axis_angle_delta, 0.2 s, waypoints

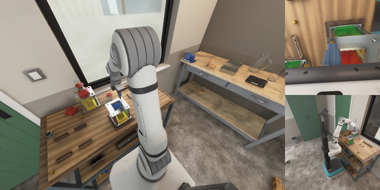R 513 -34 206, 0 0 -100, -100 -5 0, 0. Base. Camera -8 105 707, 60 -39 -70, -55 -83 0

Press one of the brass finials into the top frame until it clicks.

position: 0.0 0.0 -0.6
base: 0.0 0.0 0.0
